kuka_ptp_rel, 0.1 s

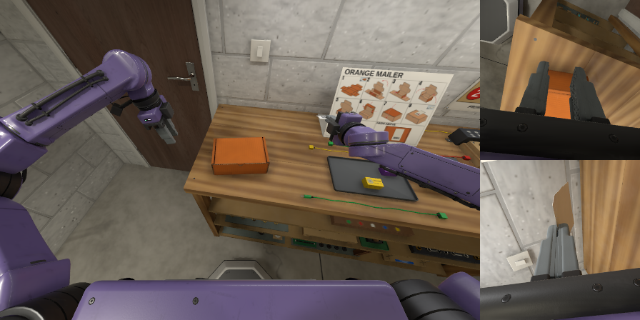R joints 140 77 37 126 -140 -53 6, 598 -329 191, 94 -4 -35, -35 1 -94, 0. L joints 107 54 89 96 -34 -117 -4, 518 230 183, 1 -14 -99, 100 4 0, 28. Torso joints 709. Base. Head 0 52. Camera 125 0 558, 61 0 -79, 0 -100 0

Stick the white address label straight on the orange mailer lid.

R: PTP_REL {A1 -1.89, A2 -5.34, A3 1.82, A4 0.29, A5 1.12, A6 -3.66, A7 5.39}
R: GRIP(0.1)
